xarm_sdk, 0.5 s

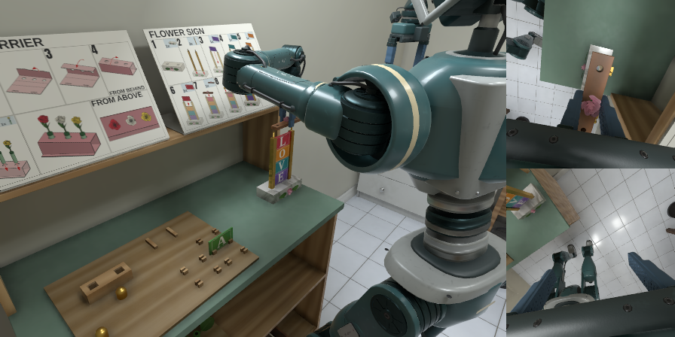R 355 -219 465, 0 0 -100, 0 -100 0, 110. L 523 68 283, 0 0 -100, 94 34 0, 25. Base. Camera -320 621 639, 79 -40 -47, -45 -89 1
right.set_servo_cartesian([354.8, -219.2, 465.0, 180.0, 0.0, 0.0])
right.set_gripper_position(850)
left.set_servo_cartesian([523.5, 67.9, 282.5, -180.0, -0.3, 110.0])
left.set_gripper_position(192)
base.move(0.0, 0.0, 0.0)

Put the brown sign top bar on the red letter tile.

right.set_servo_cartesian([354.6, -218.9, 465.3, 180.0, 0.0, 0.0])
left.set_servo_cartesian([531.5, 59.9, 272.8, -180.3, 0.0, 110.0])
left.set_gripper_position(0)
